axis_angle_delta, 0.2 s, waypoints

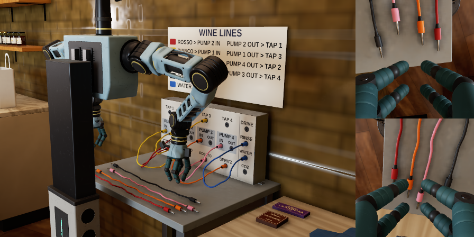R 172 -286 118, -6 1 -100, 98 16 -6, 15, tips 19 -15 131, 19 16 131, -19 16 131, -19 -16 131. L 181 303 129, 0 0 -100, -99 15 0, 15, tips 19 15 131, 19 -15 131, -19 -16 131, -19 16 131. Base. Camera -831 -1365 663, 67 72 -21, 73 -68 1

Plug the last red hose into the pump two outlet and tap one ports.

right position: -3.8 -1.1 -3.1; rotation: -0.07 -0.57 -0.82 4.3; gripper: 1.6; thumb: 0.0 0.0 0.0; index: 0.0 0.0 0.0; middle: 0.0 0.0 0.0; ring: 0.0 0.0 0.0
left position: -4.2 -1.0 -3.8; rotation: 0.00 0.00 1.00 5.5; gripper: 1.5; thumb: 0.0 0.0 0.0; index: 0.0 0.0 0.1; middle: 0.0 0.0 0.1; ring: 0.0 0.0 0.0
base: 0.0 0.0 0.0
